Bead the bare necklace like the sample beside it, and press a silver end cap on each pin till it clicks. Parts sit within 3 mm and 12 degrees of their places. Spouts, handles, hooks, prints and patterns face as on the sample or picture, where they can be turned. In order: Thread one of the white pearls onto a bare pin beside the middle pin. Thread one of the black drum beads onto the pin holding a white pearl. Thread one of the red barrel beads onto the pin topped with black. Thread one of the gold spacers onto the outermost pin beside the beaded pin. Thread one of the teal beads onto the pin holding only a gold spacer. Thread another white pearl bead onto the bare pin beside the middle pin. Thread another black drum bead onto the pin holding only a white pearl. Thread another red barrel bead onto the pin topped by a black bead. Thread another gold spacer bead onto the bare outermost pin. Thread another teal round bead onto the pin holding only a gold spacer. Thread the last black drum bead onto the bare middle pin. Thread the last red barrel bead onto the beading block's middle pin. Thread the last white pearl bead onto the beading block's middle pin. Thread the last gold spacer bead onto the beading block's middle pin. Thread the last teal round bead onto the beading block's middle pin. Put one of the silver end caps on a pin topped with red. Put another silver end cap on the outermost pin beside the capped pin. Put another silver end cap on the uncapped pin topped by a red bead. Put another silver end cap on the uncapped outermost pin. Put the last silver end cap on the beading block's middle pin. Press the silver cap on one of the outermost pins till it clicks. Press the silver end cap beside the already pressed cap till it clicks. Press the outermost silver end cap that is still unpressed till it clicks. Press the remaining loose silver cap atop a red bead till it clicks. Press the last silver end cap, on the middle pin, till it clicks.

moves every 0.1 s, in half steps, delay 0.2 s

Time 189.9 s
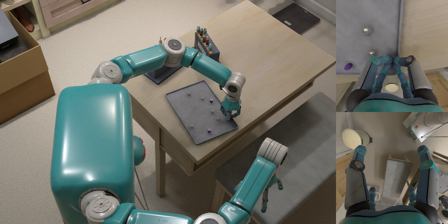C552 R574806408500600500490500600126t500427623i572500623m500572623r428500623e529765351 L569872534500600500531500595004t500508621i507500621m500491620r492500620e503798560

L454416548500492500500t500499502i500500502m500499503r500500503
L441426558500492500500t500499502
L435432564500492500500t500497501i498500502m500501502r502500502
L430438568500492500500t500495500i496500500m500504501r505500500
L446456554498494501500t500495499i495500499m500505500r506500499
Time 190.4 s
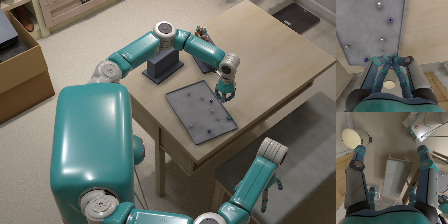C552 R573805408500600500490500600126t500427623i572500623m500572623r428500623e529765351 L560853544500600500525500597005t500509623i508500623m500490622r492500623e494787570

L472478526t500495499i495500499m500506500r505500499
Lt500494497i494500497m500505497r506500497
Lt500492496i491500495m500508495r509500495
L500498500
Li492500496m500507496
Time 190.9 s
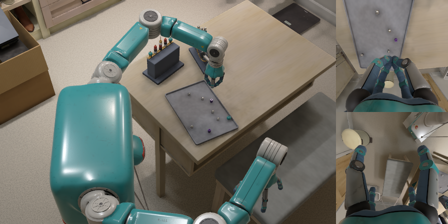C552 R574806408500600500490500600126t500427623i572500623m500572623r428500623e529765351 L550844554500600499521501598002t500507625i507500624m500492624r493500625e482781578

L500496496t500494497i493500497m500506497r507500496
L509496487500502500500t500501498i501500498m500499498r500500498
L520498477500506500500t500511499i510500499m500491500r490500499
L531508468500506500500t500516499i515500499m500487499r485500499
L540522457500506500500t500512499m500489500
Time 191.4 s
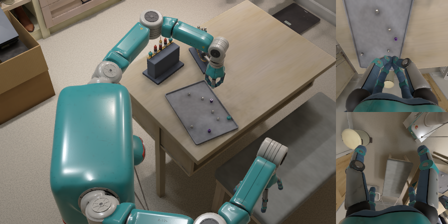C552 R573805408500600500490500600126t500427623i572500623m500572623r428500623e529765351 L551844552500600499522501598004t500508624i508500624m500491623r492500624e485782576

L547534449t500505499i508500500r492500500
L549544448502504499500
L547554449502506499500
L540558457499506498500
L528558469499504498500
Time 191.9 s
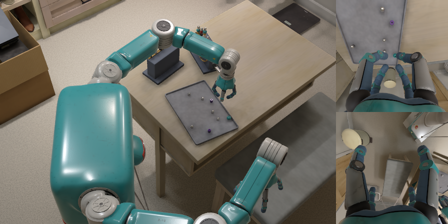C552 R573805408500600500490500600126t500427623i572500623m500572623r428500623e529765351 L562852542499600500526500597028t500521623i521500623m500480623r479500623e496787568

L517548483502504499500
L507532490500504500500
L501516497
L500504500499502498500
hold
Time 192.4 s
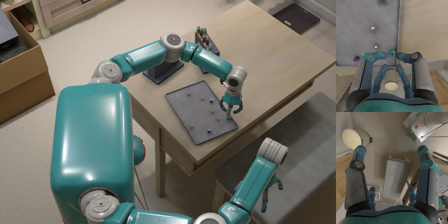C552 R573805408500600500490500600126t500427623i572500623m500572623r428500623e529765351 L569866534499600500531500595029t500521623i521500623m500479623r479500623e503796559

L497498499
hold
hold
hold
L499514498
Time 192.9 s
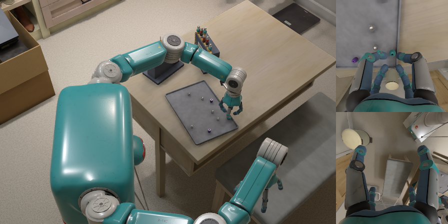C552 R573805408500600500491500600126t500427623i572500623m500572623r428500623e529765351 L569867534500600500532500595029t500521623i521500623m500479623r479500623e503797560

L499530498t500497499i494500498m500506498r506500498
L497536499t500498500i497500500m500503500r503500500
L497530499i497500499m500503499r503500499
L498522501t500495498i494500497m500506497r507500497
L499512498t500500501i500500501m500500501r501500500
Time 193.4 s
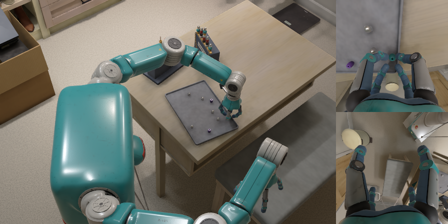C552 R574806408500600500490500600126t500427623i572500623m500572623r428500623e529765351 L569874534500600500532500595024t500519623i518500622m500482622r482500622e504800558

L496504497t500498499i496500499m500504499r504500499
L491500495t500501501i503500502m500497502r496500502
L488500497r497500502
L488500497
hold
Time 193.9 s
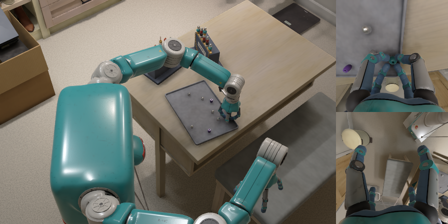C552 R573805408500600500490500600126t500427623i572500623m500572623r428500623e529765351 L568876533500600500532500595020t500517622i516500622m500484622r484500622e504801558

L497498499
L500498500
L500498500
L500498500
hold
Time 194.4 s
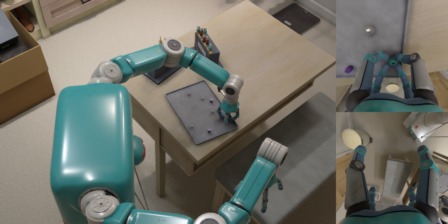C552 R573805408500600500490500600126t500427623i572500623m500572623r428500623e529765351 L567877533500600500532500595022t500518623i518500623m500482623r482500623e503801559

hold
L500498500t500497500i496500500m500503500r504500500
L500500500t500496500m500504500r505500500
Lt500496500i495500500m500504500r505500500
L498498501t500496500i495500500m500505500r506500500
Lt500499500i498500499m500502499r503500499
Lt500496497i493500496m500507496r508500495
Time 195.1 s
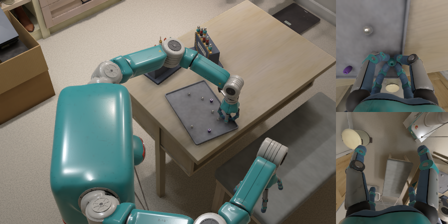C552 R573805408500600500490500600126t500427623i572500623m500572623r428500623e529765351 L568877533500600500532500595017t500515623i515500623m500485623r485500624e503802558

Lt500493495i488500493m500512493r513500492
Lt500492495i487500493m500512493r513500492
hold
L500494500t500493497r512500494
L500482500m500511495
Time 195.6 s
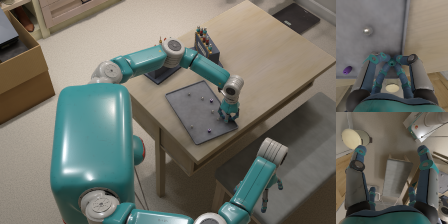C552 R574806408500600500491500600126t500427623i572500623m500572623r428500623e529765351 L568877533500600500532500595014t500514622i514500623m500487622r487500623e503802558

L498464501
L492442506500496500500
L484426514500492500500
L470418530500492500500
L453418546500494500500
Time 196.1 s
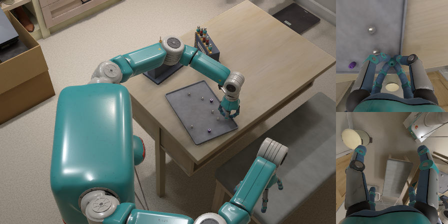C552 R574806408500600500490500600126t500427623i572500623m500572623r428500623e529765351 L567869534500600500530500595014t500514622i514500623m500487622r487500623e501796562

L443424558500492500500
L437432565500492500500
L433440569501492502500
L431444570501492502500
L428448573500492500500
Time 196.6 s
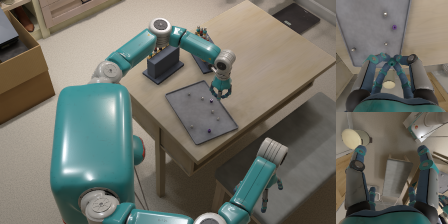C552 R573805408500600500491500600126t500427623i572500623m500572623r428500623e529765351 L554849548501600500523500597014t500514622i514500623m500487622r487500623e485784576

L428452573500492500500
L426456574498492501500
L429456575498494501500
L427458576501494502500
L427462576501492502500
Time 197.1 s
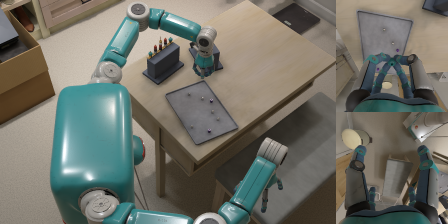C552 R573805408500600500490500600126t500427623i572500623m500572623r428500623e529765351 L535836568500600500515500599014t500514622i514500623m500487622r487500623e462773585

L426464577500492500500
L427464576500492500500
L426466577500492500500
L426468579500492500500
L426470579500492500500
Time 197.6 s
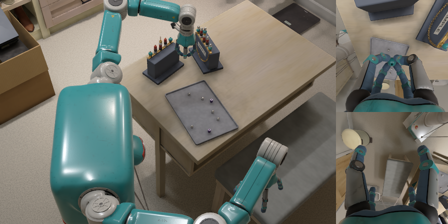C552 R573805408500600500490500600126t500427623i572500623m500572623r428500623e529765351 L516827589500600500508500600014t500513622i514500623m500487622r487500623e442763585

L426474577501492502500
L431478570501492502500
L442484560500492500500e469490490
L457490545500492500500e478498495
L471494531500492500500
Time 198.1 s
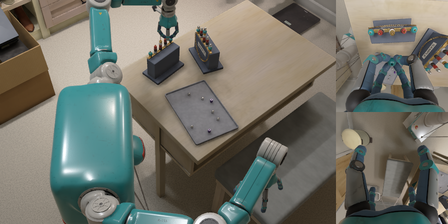C552 R573805408500600500490500600126t500427623i572500623m500572623r428500623e529765351 L498820607500600500502500600014t500513622i514500623m500487622r487500623e431757582

L483500517500494500500
L493502508
L496500502500498500500
hold
hold
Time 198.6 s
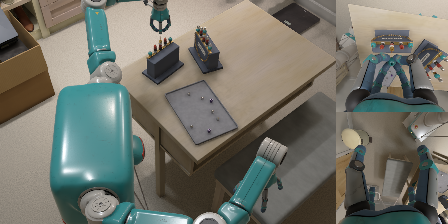C552 R573805408500600500490500600126t500427623i572500623m500572623r428500623e529765351 L491820615500600500496500600014t500514622i514500623m500487622r487500623e428757581

L498498501
hold
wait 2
L499514498
L500530500
L498530501
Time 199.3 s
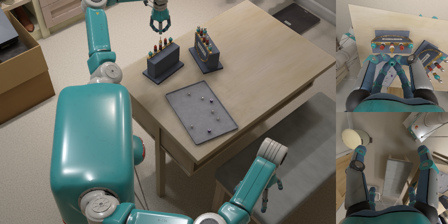C552 R573805408500600500491500600126t500427623i572500623m500572623r428500623e529765351 L491821615500600500495500600014t500513622i514500623m500487622r487500623e428757581

L500518500
L499514498
L499514498
L497520499
L498526501
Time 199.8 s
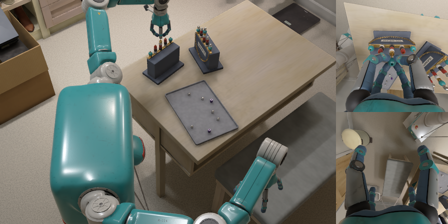C552 R573805408500600500490500600126t500427623i572500623m500572623r428500623e529765351 L491827615500600500495500600014t500513622i514500623m500487622r487500623e429757581

L498522501
L500512500
hold
L497498499
hold
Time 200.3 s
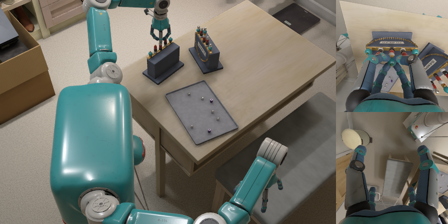C552 R573805408500600500490500600126t500427623i572500623m500572623r428500623e529765351 L491833615500600500495500600014t500513622i514500623m500487622r487500623e430758582

hold
L500498500t500494497i490501495m500509496r509501496
L500500500t500498499i497500499m500503499r503500499
Lt500501500i501500500m500499500r499500500
L497494499t500502500i502500500m500498500r498500500
L497480499t500503500i503500500m500497500r497500500
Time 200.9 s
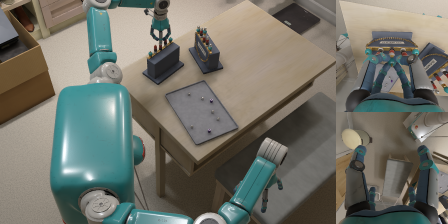C552 R573805408500600500490500600126t500427623i572500623m500572623r428500623e529765351 L491833615500600500495500600014t500514622i514500623m500486623r486500623e430758582

L501464497t500504500i504500500m500496500r496500500
L509454487500506500500t500505500i505500500m500495500r494500500
L521456470500510500500
L540484444500512500500i503500500m500497500
L555516424500514500500t500501501
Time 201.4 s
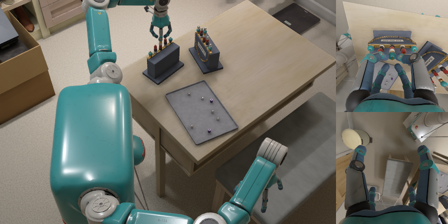C552 R573805408500600500491500600126t500427623i572500623m500572623r428500623e529765351 L492827614500600500497500600024t500519622i519500623m500482623r482500623e429757581

L560538417500514500500t500501501
L559546419500512500500
L556552421500512500500
L554558422500514500500
L552564427500514500500
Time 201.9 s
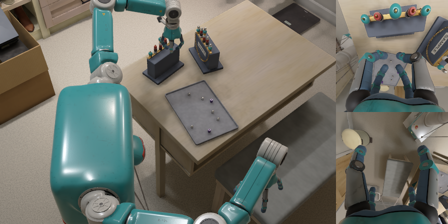C552 R573805408500600500490500600126t500427623i572500623m500572623r428500623e529765351 L506831595500600500509500600029t500522623i522500623m500479623r479500623e437761584

L549568431499512498500
L547576436499512498500
L540580444500514500500e566546500
L531578457500514500500
L520568473501512497500
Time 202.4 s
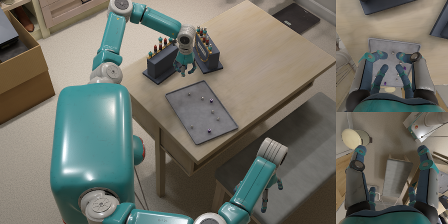C552 R573805408500600500490500600126t500427623i572500623m500572623r428500623e529765351 L520850576500600500521500598030t500522623i522500623m500479623r479500623e453772587

L507550488499510498500
L502528495500508500500
L499510498
hold
hold
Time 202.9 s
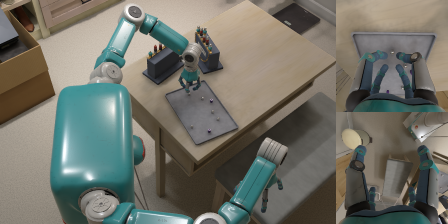C552 R573805408500600500491500600126t500427623i572500623m500572623r428500623e529765351 L526867569500600500532500595030t500522623i522500623m500479623r479500623e463781586

hold
hold
L498518501t500496500i496500500m500504500r504500500
L499538503t500497499i496500499m500504499r504500499
L498540501t500493497i491500497m500509497r510500496
L499532498t500498500i499500500m500501500r502500500
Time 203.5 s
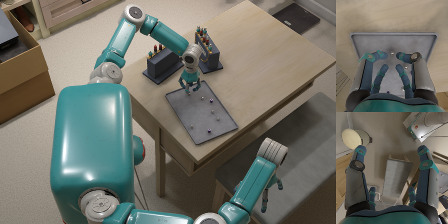C552 R573805408500600500490500600126t500427623i572500623m500572623r428500623e529765351 L525868569500600500531500595028t500521623i521500623m500479623r479500623e463782586

L500520500t500496499i496500498m500504498r505500498
L498512501t500501501i501500501m500499501r499500501
L497506499t500502501i502500502m500498502r497500502
Lm500497502r496500502
Li501500501
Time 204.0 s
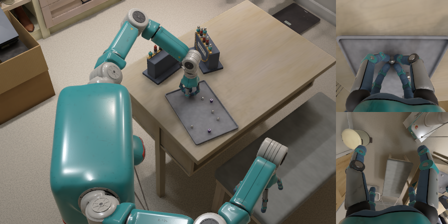C552 R573805408500600500490500600126t500427623i572500623m500572623r428500623e529765351 L525877569500600500532500595017t500515622i515500621m500485621r486500621e465786585

Lr499500500
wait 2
L500498500t500495500i495500500m500505500r505500500
L500500500
Lt500495500i494500500m500505500r505500500
Lt500495500i494500500m500505500r505500500
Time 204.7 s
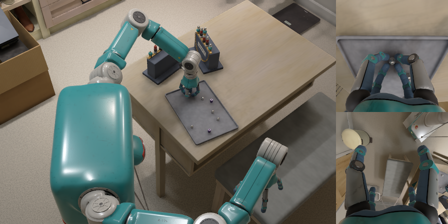C552 R573805408500600500491500600126t500427623i572500623m500572623r428500623e529765351 L526877569500600500532500595018t500515623i516500624m500484623r484500623e465787585

Lt500495500i494500500m500505500r505500500
Lt500500499i499500500m500501500
Lt500496497i494500496m500506496r506500496
Lt500493495i489500493m500511493r510500493
Lt500490495i485500491m500514492r513500492
